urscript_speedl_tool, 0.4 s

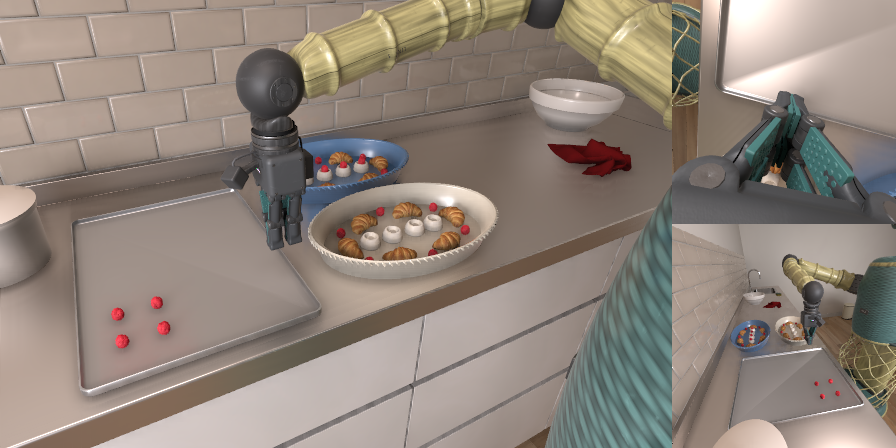R -77 382 584, 2 100 1, -46 0 89, 0. Base. Camera 475, 0 53 85, 100 -1 0

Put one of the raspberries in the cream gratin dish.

speedl(in_tool([0.243, -0.033, -0.005, 0.00, 0.00, 0.00]), a=5)
rq_move(255)
set_base([0.000, 0.000, 0.000])
